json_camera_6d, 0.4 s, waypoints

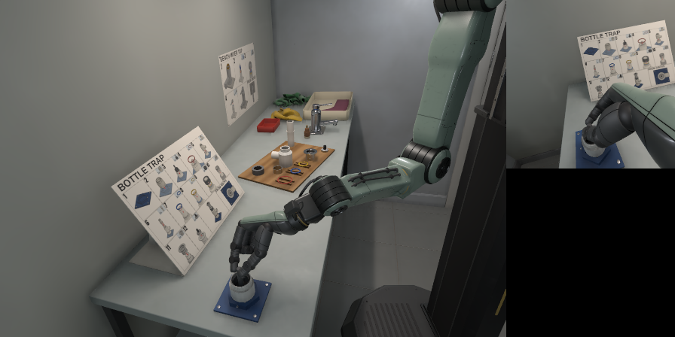R -31 226 691, -42 90 -8, -69 -26 67, 0, tips 20 44 148, 22 67 150, 8 54 75, -13 52 67. Base. Camera 617, -10 -88 -47
{"arm": {"position": [-0.031, 0.226, 0.691], "rotation": [-0.589, -0.337, -0.734, -0.690, -0.263, 0.675], "gripper": 0.000, "thumb": [0.020, 0.044, 0.148], "index": [0.022, 0.067, 0.150], "middle": [0.008, 0.054, 0.075], "ring": [-0.013, 0.052, 0.067]}, "base": [0.000, 0.000, 0.000]}

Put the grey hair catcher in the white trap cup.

{"arm": {"position": [-0.028, 0.242, 0.700], "rotation": [-0.588, -0.333, -0.738, -0.690, -0.270, 0.671], "gripper": 0.000, "thumb": [0.021, 0.059, 0.143], "index": [0.024, 0.053, 0.145], "middle": [0.008, 0.053, 0.076], "ring": [-0.013, 0.052, 0.067]}, "base": [0.000, 0.000, 0.000]}
